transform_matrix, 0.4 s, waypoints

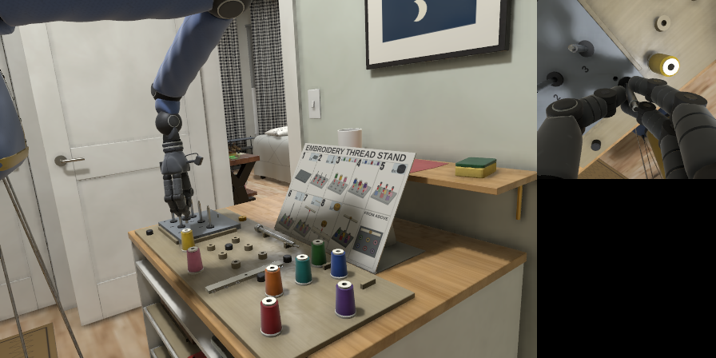R 551 6 111, 1 -13 -99, -61 -79 10, 0, tips 0 -10 176, 15 12 178, -15 3 176. Camera 344 -1099 422, 40 89 -21, 90 -42 -8
matrix: 0.796 -0.605 0.009 0.551 -0.599 -0.790 -0.131 0.006 0.087 0.099 -0.991 0.111; gripper: 0.000; thumb: 0.000 -0.010 0.176; index: 0.015 0.012 0.178; middle: -0.015 0.003 0.176

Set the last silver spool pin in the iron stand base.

matrix: 0.796 -0.605 0.011 0.546 -0.599 -0.791 -0.126 0.029 0.086 0.094 -0.992 0.084; thumb: 0.000 -0.003 0.172; index: 0.015 0.002 0.174; middle: -0.015 0.001 0.175
